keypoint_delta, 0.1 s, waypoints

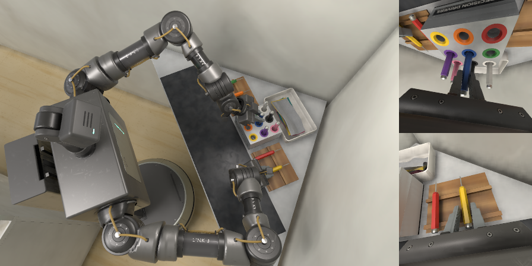R 230 1124 243, 66 70 25, 37 -1 -93, 25. L 198 1018 448, 71 71 -2, 3 0 100, 16. Base. Camera 1969, -5 93 35, 100 6 0

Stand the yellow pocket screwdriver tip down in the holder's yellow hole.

R499507500500499500500499501 L500520500500500494501500506 B500500500
